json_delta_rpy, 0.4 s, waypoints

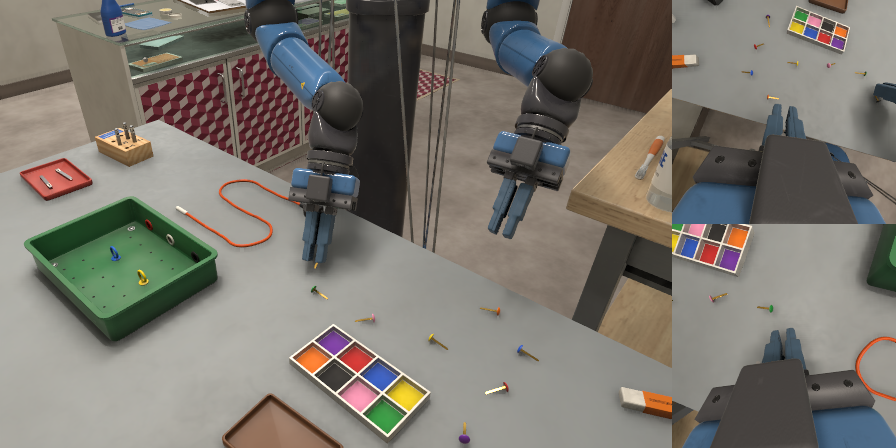R 451 -139 27, 55 -15 -82, -26 -97 0, 9. L 488 119 105, 56 -37 -74, -56 -83 0, 9. Camera 1058 -110 503, -82 0 -57, 0 100 1

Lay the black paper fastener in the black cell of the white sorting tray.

{"right": {"position": {"x": 0.2, "y": 0.0, "z": -11.2}}, "left": {"position": {"x": 0.2, "y": -0.1, "z": 0.0}}}
